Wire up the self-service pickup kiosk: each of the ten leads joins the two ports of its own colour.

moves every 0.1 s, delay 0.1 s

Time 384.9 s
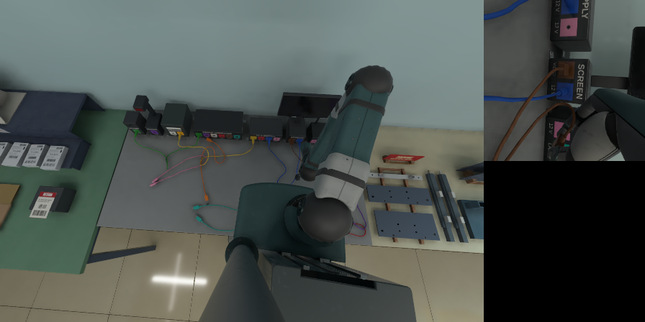C567 R583712350566571526465498594006t514532624i515561625m507545564e573589339 E509569

R472481507484492506500
R485490504491496503500
R488494503493496502500
R479490506488493503500
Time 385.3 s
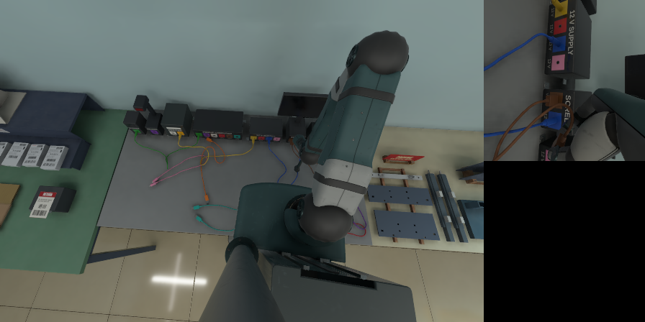C567 R573704352558580516454515587006t514532624i515561625m507545564e562568334 E509569

R464483508484489503500
R453480509481485503500
R446481508482483502500
R442485507485482501500
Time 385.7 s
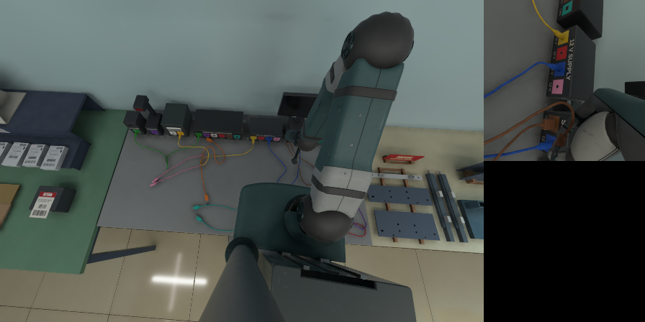C567 R560699354553584508441530575006t514532624i515561625m507545564e551556327 E509569

R446490505491483500500
R456495503496487500500
R469499501498491500500
R480500501500495500500
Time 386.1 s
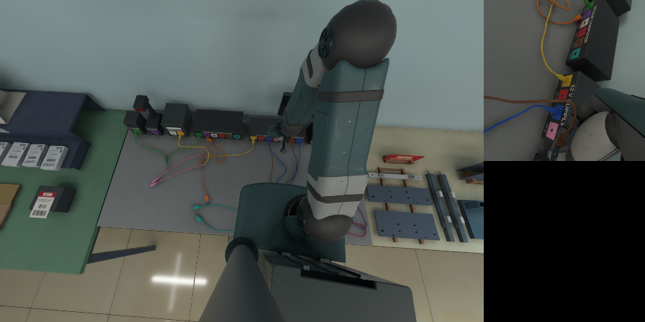C567 R540694356552585507426540555006t514532624i515561625m507545564e538550322 E509569

R475502500502493501500
R459503499505488501500
R445506497508484502500
R441510495511483503500
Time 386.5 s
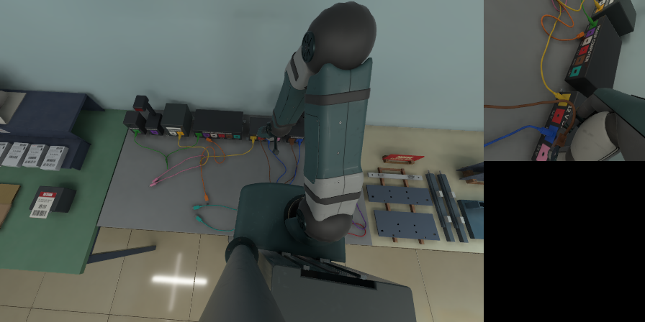C567 R528695357550585516420538547006t514532624i515561625m507545564e530551321 E509569

R441514493513483505500
R443516492516483507500
R453514492514487507500
R473509494508493505500
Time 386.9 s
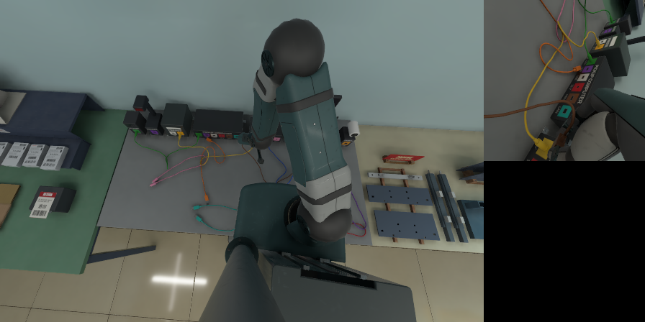C567 R505699356538583541409526532006t514532624i515561625m507545564e514559323 E509569

R483506497506495504500
R480508496508494505500
R468514496511492507500
R457520498514490509500
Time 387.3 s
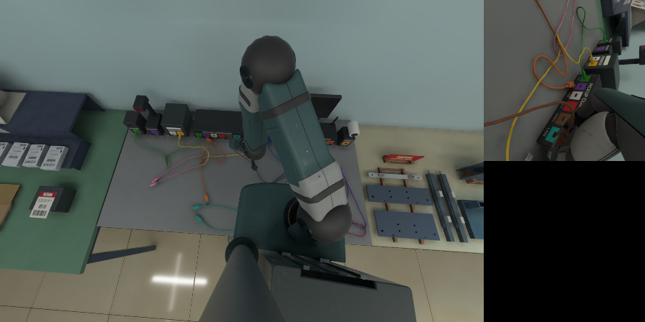C567 R495703355529579554405517525006t514532624i515561625m507545564e506566325 E509569

R459523502514491509500
R470522508511494507500
R483518514506498505500
R493513516502501502500
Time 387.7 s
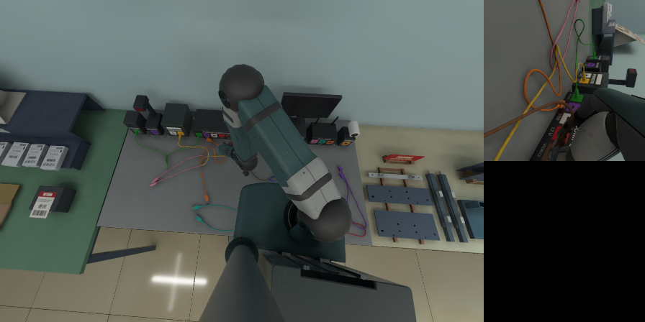C567 R480711357514570570401503516006t514532624i515561625m507545564e495583327 E509569

R499508512
R500504505500501500500
R500501501
hold
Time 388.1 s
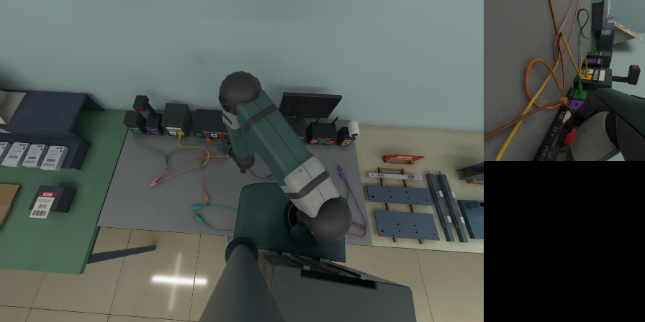C567 R478715362513569571402501518006t514532624i515561625m507545564e495588329 E509569

hold
R500500495500499500500
R501499491
R505495489
R512489492500501500500
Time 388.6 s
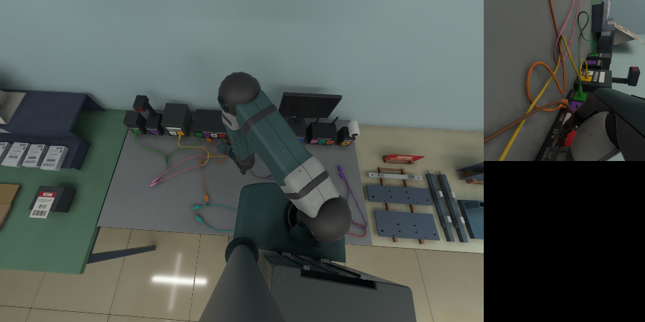C567 R478715360513569571401501517006t514532624i515561625m507545564e494588329 E509569

R525480501500505500500
R535472509500509501500
R532476511500509501500
R522484508500506500500
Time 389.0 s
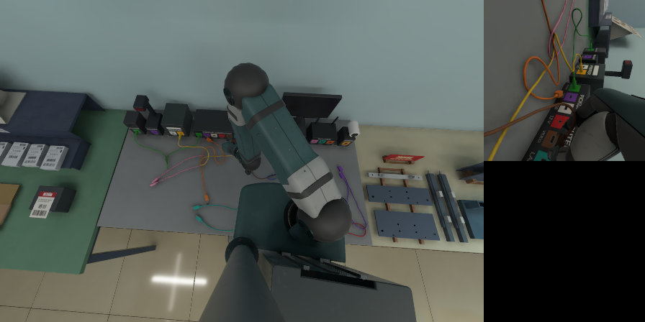C567 R487708360517569570403501523006t514532624i515561625m507545564e500581330 E509569

R516489507500504499500
R517488507500505500500
R530483509500508500500
R543478511500512500500
